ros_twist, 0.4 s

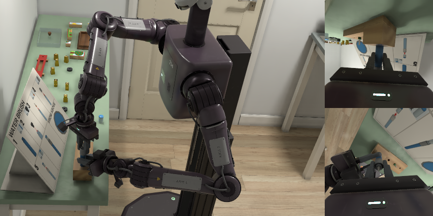R 455 104 136, -1 0 -100, 52 -86 -1, 24. L 455 105 88, 59 -71 -38, 77 64 0, 21. Base. Camera 645 1352 1298, -28 -75 -60, -96 26 12

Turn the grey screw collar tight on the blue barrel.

right_twist: {linear: {x: -0.001, y: 0.000, z: -0.001}, angular: {x: 0.01, y: 0.00, z: -2.08}}
right_gripper: {position: 0.000}
left_twist: {linear: {x: 0.000, y: 0.000, z: 0.000}, angular: {x: 0.00, y: 0.00, z: 0.00}}
left_gripper: {position: 0.015}
cmd_vel: {linear: {x: 0.000, y: 0.000}, angular: {z: 0.000}}
